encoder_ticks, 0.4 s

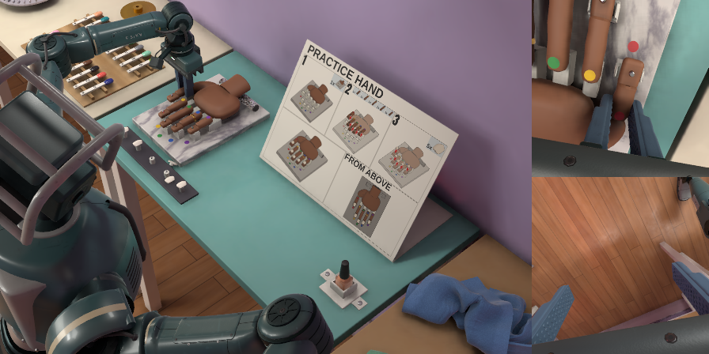R joints 117 28 68 110 65 90 38, 57 -590 949, 0 0 -100, 0 100 0, 110. L joints 105 77 -105 78 -87 90 -164, 432 546 834, -1 1 -100, -26 96 1, 19. Torso joints 249. Base. Camera 32 -912 2045, 27 65 -72, 91 -41 -3
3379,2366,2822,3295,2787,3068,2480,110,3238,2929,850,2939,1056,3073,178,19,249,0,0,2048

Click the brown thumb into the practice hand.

3377,2358,2819,3298,2785,3071,2482,110,3212,2924,841,2929,1062,3044,173,9,248,0,0,2048
